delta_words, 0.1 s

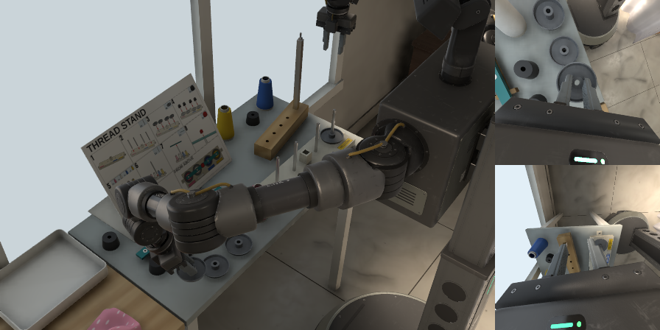R 266 1055 1685, 0 100 0, 87 0 -49, 38. L -143 1226 963, 44 89 14, 29 1 -96, 21. Camera 1309, 0 68 74, 100 0 0

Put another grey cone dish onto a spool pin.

R right 0 L right 24 up 24 away 36 cw 9 tipright 1 close 6
